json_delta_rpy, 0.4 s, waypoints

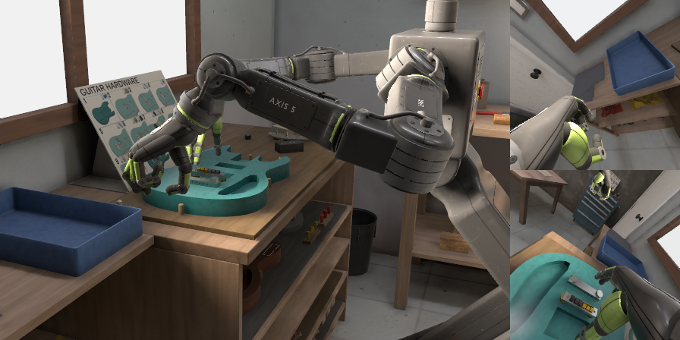R 536 100 115, -1 5 -100, 6 100 5, 96, tips 15 -12 123, 23 105 124, 6 102 126, -10 40 66, -21 39 60. L 363 578 185, 0 0 -100, -92 -39 0, 11, tips 17 -28 106, 17 -65 108, 7 -44 74, -10 -40 66, -21 -39 59. Base. Camera -121 1306 496, 38 -88 -29, -92 -40 1

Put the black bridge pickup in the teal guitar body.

{"right": {"position": {"x": -0.4, "y": -4.7, "z": 2.4}, "rotation": {"roll": 0.0, "pitch": 0.0, "yaw": -0.5}, "thumb": {"thumb_x": 0.0, "thumb_y": 1.3, "thumb_z": 0.5}, "index": {"index_x": 0.3, "index_y": -1.2, "index_z": 0.2}, "middle": {"middle_x": 0.4, "middle_y": 2.5, "middle_z": -0.4}, "ring": {"ring_x": 0.0, "ring_y": 0.1, "ring_z": -0.7}, "little": {"little_x": 0.2, "little_y": 0.0, "little_z": 0.1}}, "left": {"thumb": {"thumb_x": -0.1, "thumb_y": 0.0, "thumb_z": 0.0}, "index": {"index_x": -0.1, "index_y": 0.2, "index_z": 0.0}, "middle": {"middle_x": 0.0, "middle_y": 0.0, "middle_z": -0.5}, "little": {"little_x": -0.6, "little_y": -0.1, "little_z": -0.4}}, "base": {"forward": 0.1, "left": 0.0, "turn_left": 0.0}}
